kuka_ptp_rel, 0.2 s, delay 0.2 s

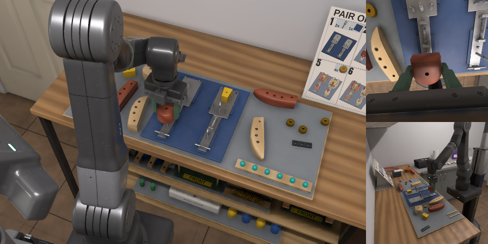R joints -7 23 105 0 53 13, 436 -21 95, -1 0 -100, -11 -99 0, 55. Torso joints 453. Base. Camera -282 -285 993, 60 18 -78, 28 -96 0

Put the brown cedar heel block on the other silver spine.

PTP_REL {A1 -0.08, A2 0.49, A3 0.29, A4 0.01, A5 -0.78, A6 0.07}
GRIP(45.2)
